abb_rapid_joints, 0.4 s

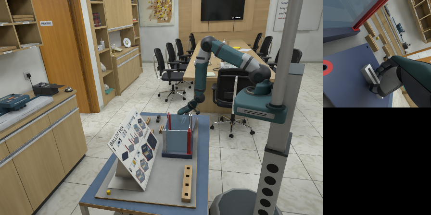R joints -3 56 122 -38 -27, 533 23 58, 12 -26 -96, 91 41 0, 22, tips 17 28 124, 21 66 124, 4 64 126. Torso joints 816. Base. Camera -136 1274 807, 52 -75 -41, -83 -55 -4
MoveAbsJ [-2.9,56.5,121.9,-38.5,-26.6], vmax, fine, tool0;
g_MoveTo 21.6;
Set_thumb [16.9,28.1,123.5];
Set_index [20.7,65.9,124.2];
Set_middle [3.8,63.6,125.6];
Set_torso [816.4];
Set_base [0.0,0.0,0.0];

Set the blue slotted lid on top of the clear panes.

MoveAbsJ [-2.9,40.0,128.8,-28.8,-26.6], vmax, fine, tool0;
g_MoveTo 7.0;
Set_thumb [16.2,37.7,121.1];
Set_index [20.7,62.9,124.3];
Set_middle [4.8,55.8,123.1];
Set_base [0.2,0.0,0.0];
